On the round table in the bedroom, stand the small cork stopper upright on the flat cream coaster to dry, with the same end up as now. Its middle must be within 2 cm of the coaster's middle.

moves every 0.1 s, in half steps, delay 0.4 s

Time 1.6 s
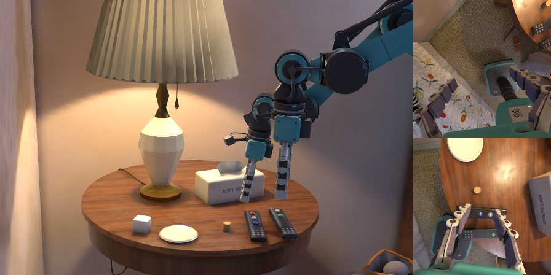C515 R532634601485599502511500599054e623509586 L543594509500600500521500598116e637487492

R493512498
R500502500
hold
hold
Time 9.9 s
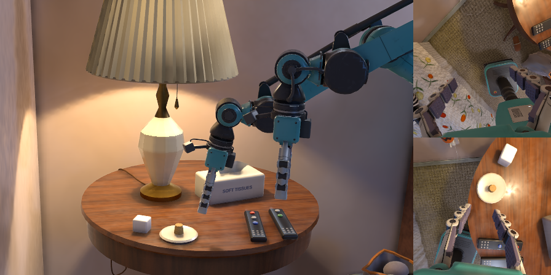C515 R504632578479598502509500600054e611524575 L543594509500600500521500598116e637487492

done
